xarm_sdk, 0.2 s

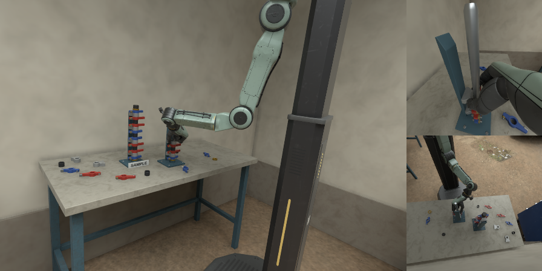R 593 -28 879, 59 -17 -79, -28 -96 0, 10, tips 20 37 148, 21 77 150, 8 54 76, -13 52 67. Base. Camera -264 945 1205, 54 -81 -21, -82 -57 9
arm.set_servo_cartesian([593.1, -28.3, 879.3, -179.7, -38.0, -16.5])
arm.set_gripper_position(71)
arm.move_thumb(19.9, 37.2, 148.2)
arm.move_index(21.3, 77.5, 149.8)
arm.move_middle(8.3, 54.3, 75.7)
arm.move_ring(-13.4, 51.9, 66.9)
base.move(0.0, 0.0, 0.0)

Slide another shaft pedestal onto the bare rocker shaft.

arm.set_servo_cartesian([593.4, -27.5, 879.7, -179.6, -37.9, -16.5])
arm.set_gripper_position(0)
arm.move_thumb(22.4, 52.5, 143.6)
arm.move_index(23.3, 61.3, 144.8)
arm.move_middle(8.4, 54.4, 75.7)
arm.move_ring(-13.4, 51.9, 66.8)
